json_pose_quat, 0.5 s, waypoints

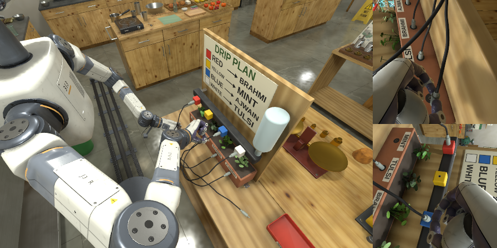R 538 -170 276, 74 -20 -64, 25 97 0, 0, tips 17 40 107, 19 52 108, 6 43 73, -10 40 65, -21 39 58. L 483 86 55, 68 35 -64, -46 89 0, 3, tips 18 -33 107, 19 -58 108, 7 -46 62, -10 -44 55, -22 -42 51. Base. Camera 342 -554 885, 18 61 -77, 94 -34 -5
{"right": {"position": [0.538, -0.170, 0.276], "rotation": [0.420, 0.114, 0.899, -0.056], "gripper": 0.000, "thumb": [0.017, 0.040, 0.107], "index": [0.019, 0.052, 0.108], "middle": [0.006, 0.043, 0.073], "ring": [-0.010, 0.040, 0.065], "little": [-0.021, 0.039, 0.058]}, "left": {"position": [0.483, 0.086, 0.055], "rotation": [0.410, -0.213, 0.881, 0.099], "gripper": 0.003, "thumb": [0.018, -0.033, 0.107], "index": [0.019, -0.058, 0.108], "middle": [0.007, -0.046, 0.062], "ring": [-0.010, -0.044, 0.055], "little": [-0.022, -0.042, 0.051]}, "base": [0.000, 0.000, 0.000]}

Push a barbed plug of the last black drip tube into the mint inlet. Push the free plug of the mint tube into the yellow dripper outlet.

{"right": {"position": [0.537, -0.171, 0.277], "rotation": [0.419, 0.115, 0.899, -0.055], "gripper": 0.001, "thumb": [0.018, 0.042, 0.105], "index": [0.020, 0.049, 0.107], "middle": [0.006, 0.043, 0.069], "ring": [-0.010, 0.040, 0.062], "little": [-0.020, 0.039, 0.056]}, "left": {"position": [0.482, 0.085, 0.057], "rotation": [0.410, -0.213, 0.881, 0.098], "gripper": 0.000, "thumb": [0.019, -0.041, 0.102], "index": [0.020, -0.050, 0.103], "middle": [0.007, -0.045, 0.062]}}
